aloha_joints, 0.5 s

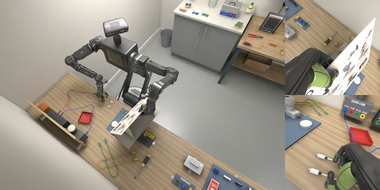R joints 76 29 -115 123 15 -58 121, 364 29 45, -8 41 -91, 98 18 -1, 14, tips 18 26 106, 17 67 108, 6 43 74, -10 40 66, -21 39 59. L joints 4 96 27 87 -79 93 -104, 414 503 404, 22 -66 -72, -49 -71 50, 0, tips 21 -45 121, 24 -59 124, 5 -52 122, -10 -43 56, -22 -42 51. Torso joints 438. Base. Camera 763 824 1364, -41 -34 -85, -57 82 -5
[0.078, 1.669, 0.464, 1.514, -1.386, 1.619, -1.824, 0.00, 0.021, -0.045, 0.121, 0.024, -0.059, 0.124, 0.005, -0.052, 0.122, -0.010, -0.043, 0.056, -0.022, -0.042, 0.051, 1.328, 0.510, -2.009, 2.152, 0.263, -1.006, 2.110, 0.15, 0.018, 0.026, 0.106, 0.017, 0.067, 0.108, 0.006, 0.043, 0.074, -0.010, 0.040, 0.066, -0.021, 0.039, 0.059, 0.438, 0.000, 0.000, 0.000]

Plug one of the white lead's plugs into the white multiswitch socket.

[0.078, 1.670, 0.465, 1.510, -1.380, 1.620, -1.824, 0.00, 0.018, -0.086, 0.087, 0.020, -0.038, 0.115, 0.004, -0.034, 0.110, -0.010, -0.044, 0.056, -0.021, -0.041, 0.052, 1.319, 0.499, -2.024, 2.135, 0.246, -0.983, 2.107, 0.15, 0.018, 0.026, 0.106, 0.017, 0.067, 0.108, 0.006, 0.044, 0.073, -0.010, 0.040, 0.065, -0.021, 0.039, 0.059, 0.438, 0.000, 0.000, 0.000]
